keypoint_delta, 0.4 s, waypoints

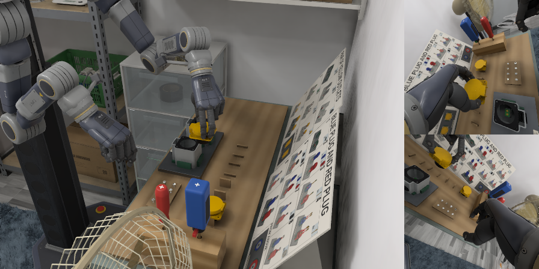R -212 569 747, 0 100 0, 95 0 -32, 26, tips 15 18 124, 15 75 125, 6 43 74, -10 41 66, -21 39 60. L -5 556 873, 0 100 0, -28 0 96, 52, tips 15 -14 124, 24 -81 126, 6 -81 125, -10 -42 56, -22 -42 51. Base. Camera 743, -1 55 83, 100 1 0

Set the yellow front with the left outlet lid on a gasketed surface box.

R500500500496500502504500499t500500500i500500500m500500500r500500500l500500500 L457524557504499488495500516t501492499i499505500m500504499r500500500l500500500 B500500500
